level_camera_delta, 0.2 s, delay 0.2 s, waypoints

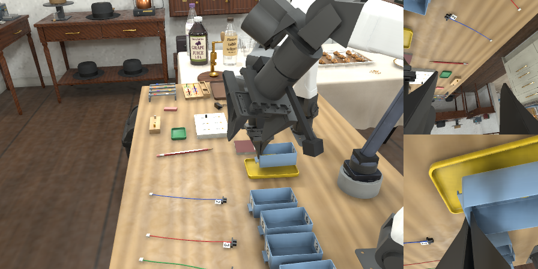R 140 503 758, 6 93 -36, 100 -5 3, 1. L 78 312 532, -42 81 41, -89 -27 -38, 75. Camera 558, -1 50 87, 100 3 0

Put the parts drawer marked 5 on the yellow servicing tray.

R495520498499495504499 L500500500500499500500
